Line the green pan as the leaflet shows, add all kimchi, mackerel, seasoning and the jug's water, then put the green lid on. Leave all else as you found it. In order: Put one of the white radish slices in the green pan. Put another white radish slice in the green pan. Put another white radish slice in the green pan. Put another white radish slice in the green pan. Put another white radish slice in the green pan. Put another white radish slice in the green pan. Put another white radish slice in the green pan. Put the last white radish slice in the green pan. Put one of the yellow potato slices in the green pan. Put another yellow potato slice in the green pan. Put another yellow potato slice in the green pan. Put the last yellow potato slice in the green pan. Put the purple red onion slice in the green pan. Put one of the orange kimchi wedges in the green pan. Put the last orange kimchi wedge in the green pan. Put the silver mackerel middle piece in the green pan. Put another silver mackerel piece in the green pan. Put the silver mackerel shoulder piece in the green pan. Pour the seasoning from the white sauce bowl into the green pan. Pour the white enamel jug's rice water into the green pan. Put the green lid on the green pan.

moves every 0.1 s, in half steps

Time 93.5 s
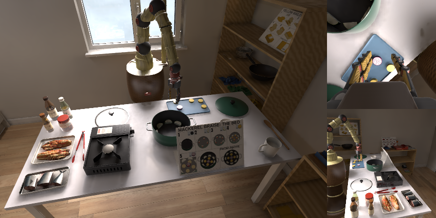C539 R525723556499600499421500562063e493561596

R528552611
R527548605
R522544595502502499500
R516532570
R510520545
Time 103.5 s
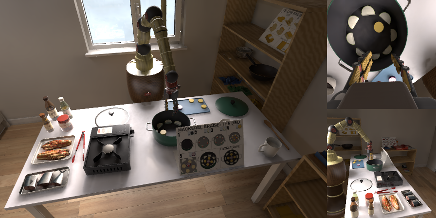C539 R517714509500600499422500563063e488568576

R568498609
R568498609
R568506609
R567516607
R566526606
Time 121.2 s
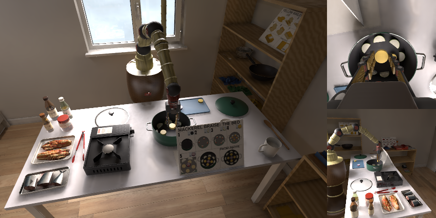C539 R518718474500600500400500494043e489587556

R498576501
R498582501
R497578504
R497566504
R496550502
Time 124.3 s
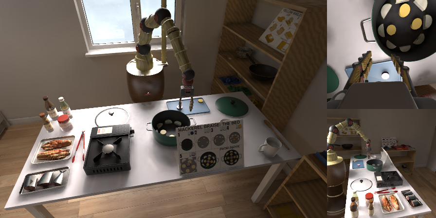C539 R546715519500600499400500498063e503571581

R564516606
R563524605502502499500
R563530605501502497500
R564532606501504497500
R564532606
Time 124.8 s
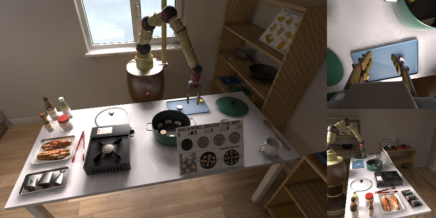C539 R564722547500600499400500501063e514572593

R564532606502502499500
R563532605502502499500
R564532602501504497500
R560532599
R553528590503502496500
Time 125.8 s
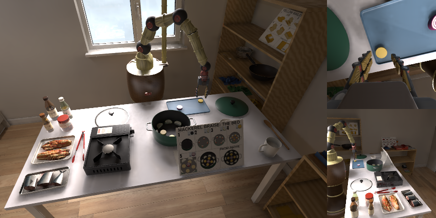C539 R588735585500600500400500504063e532579609

hold
hold
hold
R498502501
R497510504500502500500
R497520504
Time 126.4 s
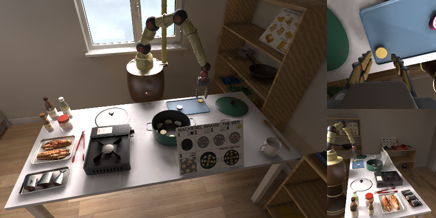C539 R588736585500600500400500505063e533580609

R499528503
R499530503500500500500
R499526503
R499518503500500500500
R496510502
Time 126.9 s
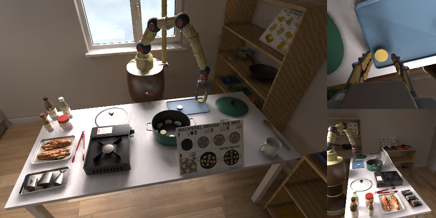C539 R588744585500600500400500505063e536586607

R496502502
hold
R498496501500500500478
hold
hold
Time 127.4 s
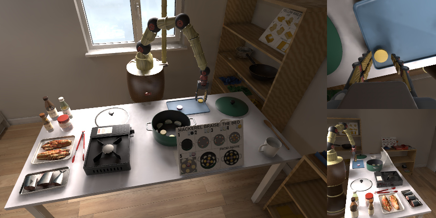C539 R588745585499600500400499505061e537587607

hold
hold
hold
hold
hold
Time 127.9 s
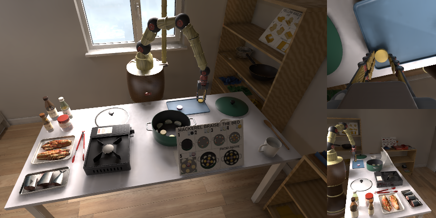C539 R588745585499600500400499505043e537587607

R498484501
R494472497
R483458484499500498500
R468450469
R454448450
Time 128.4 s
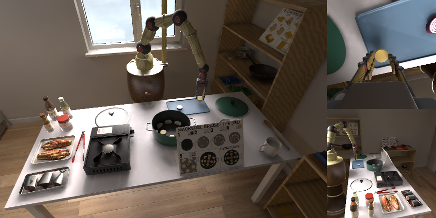C539 R585738582501600500400501505043e531580607

R440454436
R434458428
R430460426
R429462424
R429462424
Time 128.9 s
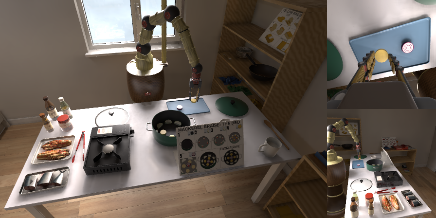C539 R568727562501600501400501505043e517572598

R428462427
R428462427
R429460424
R429460424
R428466422
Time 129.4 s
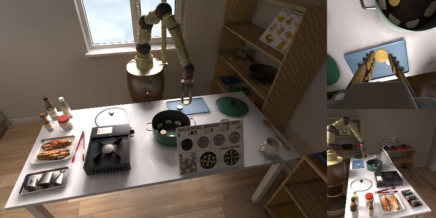C539 R547716540501600501400501505043e503566591

R428470422
R428480422
R426488421
R425494420
R426496419
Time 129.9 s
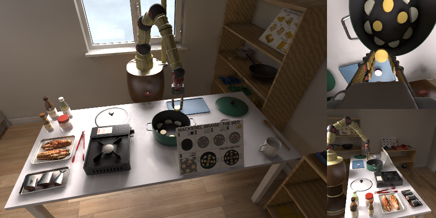C539 R527713518501600501400501505043e493566582

R430496426
R436496434
R453496452
R469498471
R486496487
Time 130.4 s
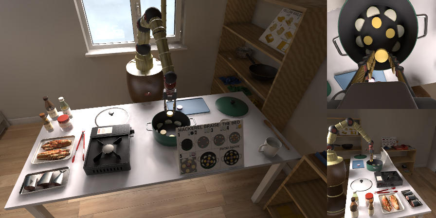C539 R515713504501600501400501505043e486570574

hold
hold
R497498504498500501500
R496498502
hold
R498498501
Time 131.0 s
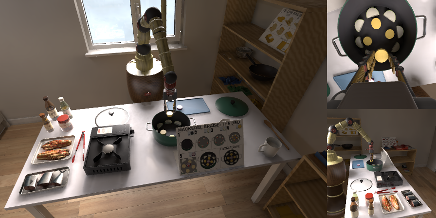C539 R514713504500600500400500505043e486570574

R498506501
R499518503
R497540504500498500500
R496560502
R496574502
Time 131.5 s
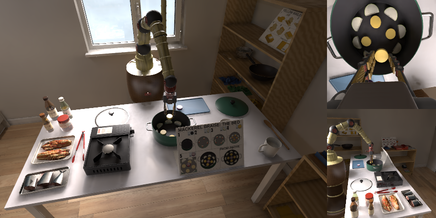C539 R514722504500600500400500504043e488575570

R498580501
R499576503
R499566503
R497552504
R497538504
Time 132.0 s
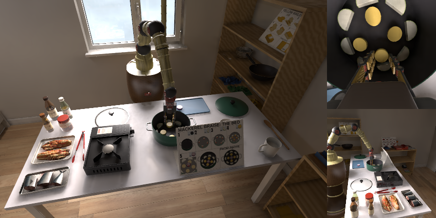C539 R514742504500600500400500504043e491587562

R498520501
R498510501500500500507
R496502502500500500500
hold
R498498501
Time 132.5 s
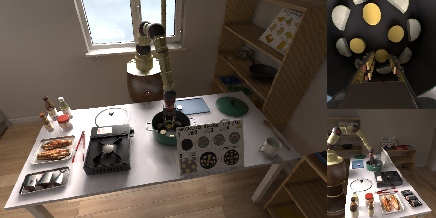C539 R514746504500600500400500504047e492590560

hold
hold
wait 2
R497490504
R497480504
R499458503
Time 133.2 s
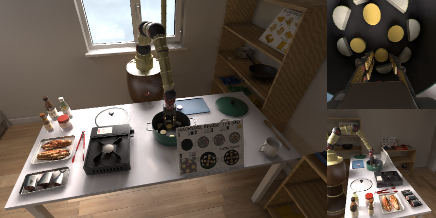C539 R514744504500600500400500504050e491589561

R499434503
R498408501
R498394505500500500516
R506400520
R514418540
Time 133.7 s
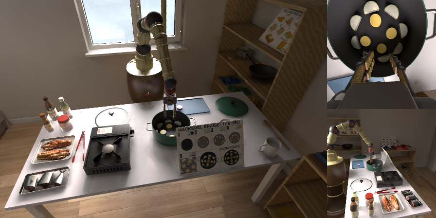C539 R515721506500600499400500504050e488573572

R527448565
R536472587
R543492604
R545500609502502499500
R541516609
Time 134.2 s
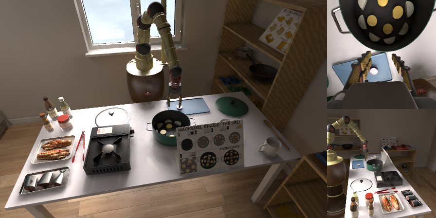C539 R525715530500600499400500505066e492564587

R539530601
R538548595
R537558589
R532562583
R528556571
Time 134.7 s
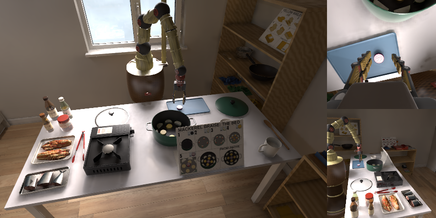C539 R536728554499600499400499505066e502567593

R519540553
R509524536
R505510518
hold
hold
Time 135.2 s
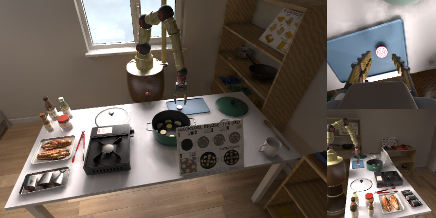C539 R539735562500600500400500505066e507571594

hold
R498504501
R497512499
R496522500502498499500
R496530500
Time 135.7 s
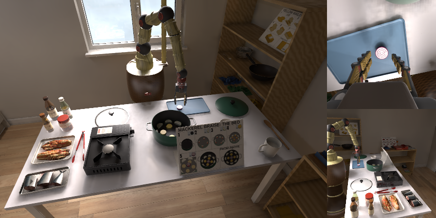C539 R539737562500600500400500505066e508573592

R496534500
R497530499
R498520501
R498510501
hold
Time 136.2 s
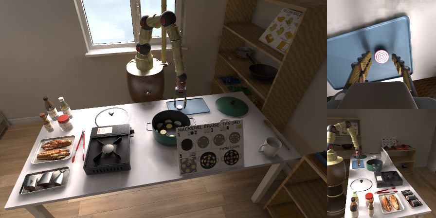C539 R539745562500600501400500504066e511579589

hold
R498496501499500498478
hold
hold
hold
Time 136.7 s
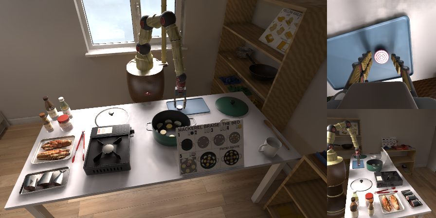C539 R539745562501600500400501504060e511579589

hold
hold
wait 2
R496498502500500500496
hold
hold
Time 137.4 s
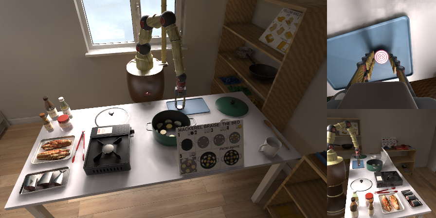C539 R539745562501600501400501504047e511579589

hold
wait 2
R498486501
R497472499
R495450487498504501500
R489436474498510501500
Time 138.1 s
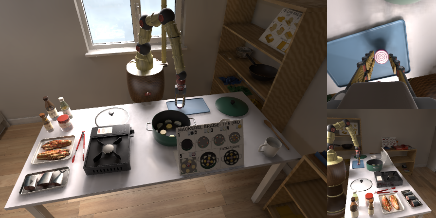C539 R538740561500600500400500505046e508575591

R484426456500514500500
R481424442501516502500
R478424432501518502500
R477428429499520503500
R477436424498520501500
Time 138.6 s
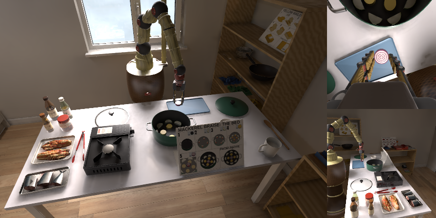C539 R533719543500600500403500523046e497565592

R475446421498520501500
R472464415500520500500
R471480409498520501500
R468492404498522501500
R467494402498522501500
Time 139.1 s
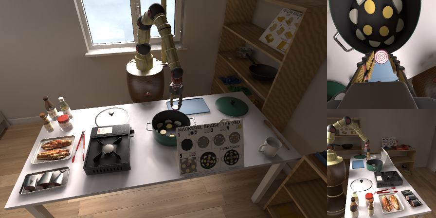C539 R525713518500600501409500542046e492566583

R467496402498520501500
R468496404498518501500
R470498412498518501500
R472496420497518499500
R480496443497512499500
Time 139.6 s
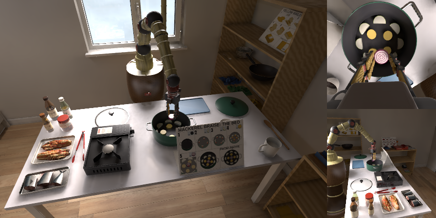C539 R518713493500600501417500556046e488574569

R489496465498508501500
R493498486
hold
Re503498489
hold
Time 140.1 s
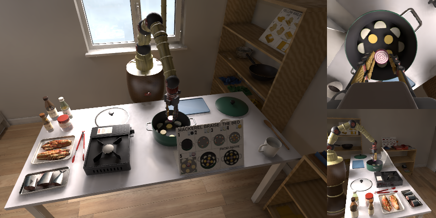C539 R517713490500600500419500558046e488576566

R498496501
R498498501
R498506501
R498518501499500498500
R498540501
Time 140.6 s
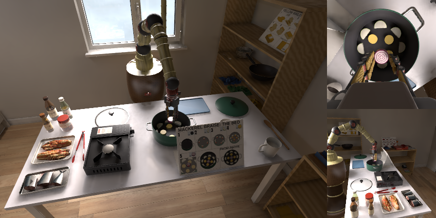C539 R517716490500600500419500558046e488577565

R498560501
R498576501
R498580501
R499576503
R499566503
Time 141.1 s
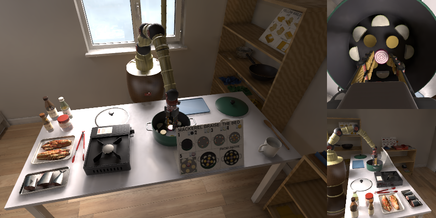C539 R517736490500600500419500558046e491589557

R497550504
R497536504
R498522501
R498510501499500498510
R498502501500500500507
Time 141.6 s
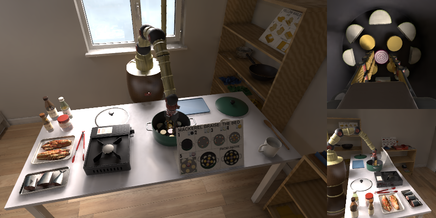C539 R517746490500600500419500558046e492596554

hold
R499498503
hold
hold
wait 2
R496488502
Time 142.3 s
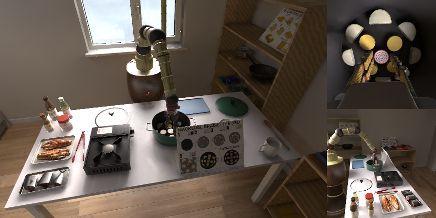C539 R517746490500600500419500558053e492596554

R496478502
R496458502
R496438502
R498414501
R496402502
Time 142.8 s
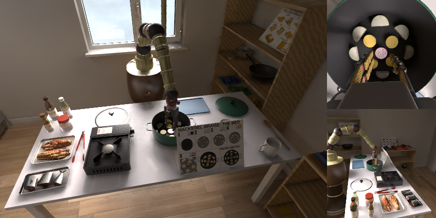C539 R517733490500600500419500558054e490587559

R491400500
R479408499502502499536
R455424492502508499500
R428442488501512502500
R400462484501516502500
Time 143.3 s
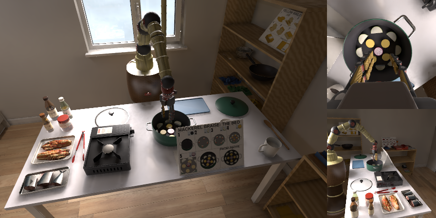C539 R507711488500600499422501562054e483574566

R383470482502518499500
R374474479502520499500
R376476479500520500500
R377476480499520503500
R377476480499520503500
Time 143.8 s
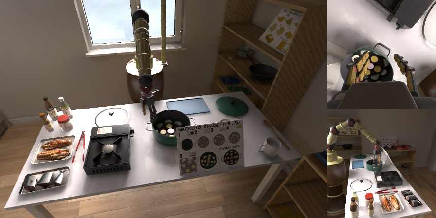C539 R475705483501600500434501575085e466571566

R376474479499518503500
R376476479501518502500
R377476480501520502500
R377476480499520503500
R377476480499520503500
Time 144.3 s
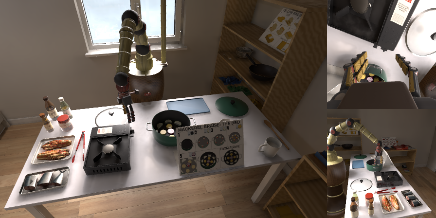C539 R442699477501600500449501586090e451572565

R377476480501520502500
R379476479500518500500
R379476479498518501500
R380476481499520503500
R382474480499520503500
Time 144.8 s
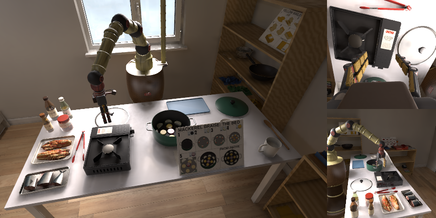C539 R408693471501600500466500594090e435577561

R390476483499518503500
R401480486499516503500
R427484490499512503500
R456488493499508503500
R483490498
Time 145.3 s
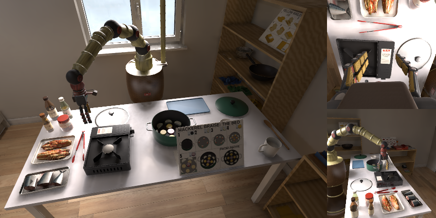C539 R384689466501600500479500598090e423584559

hold
hold
hold
R501498502
hold
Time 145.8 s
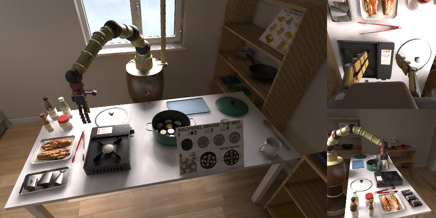C539 R384689466500600500479500598090e423584558

B500498500
B500491500
B501481501
B501471501
B501462501
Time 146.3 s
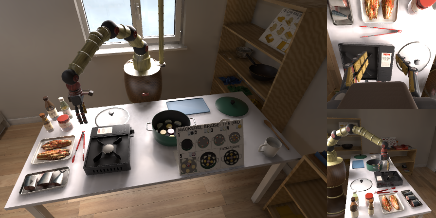C539 R377689465500600500479500598090e416585557

B502454502
B502448502
B502443502
B502439502
B503437502
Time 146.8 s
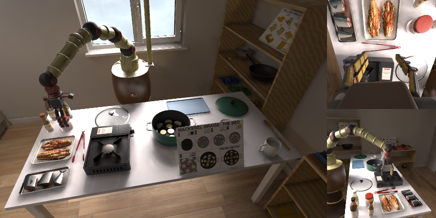C539 R350689459500600500478500598090e388585551

B503437502
B502439502
B502442502
B502447501
B501453501
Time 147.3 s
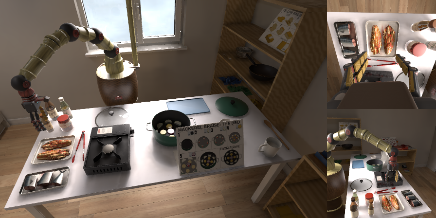C539 R319689451500600500477500597090e358584544

B501461501
B501470501
R504494503500500500500 B501479501
B501489501
hold
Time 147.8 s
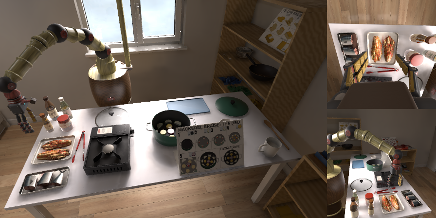C539 R306689448501600500477500597090e344584541

hold
R502496504
hold
hold
hold
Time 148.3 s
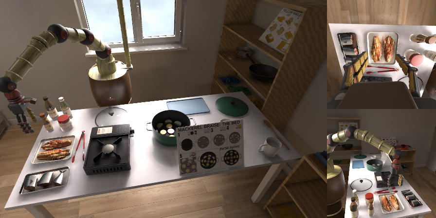C539 R306689448500600500477500597090e344585541

hold
R504498503500500500496
R505510502
R510530497500502500500
R518560491500504500500
